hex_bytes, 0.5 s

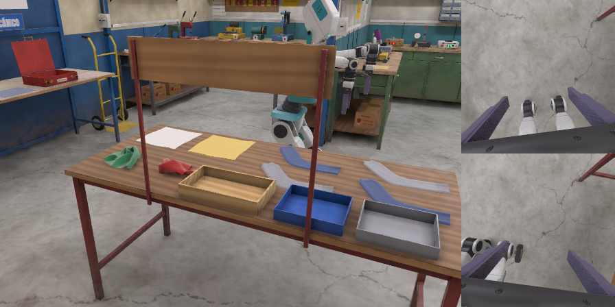R 662 579 2026, 0 100 0, -41 0 -91, 128. L 882 537 2321, 0 100 0, -41 0 -91, 128. Base. Camera 1523, 0 39 92, 100 0 0

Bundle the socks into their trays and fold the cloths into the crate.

800800800800800800000800800800800800800000DAC800800
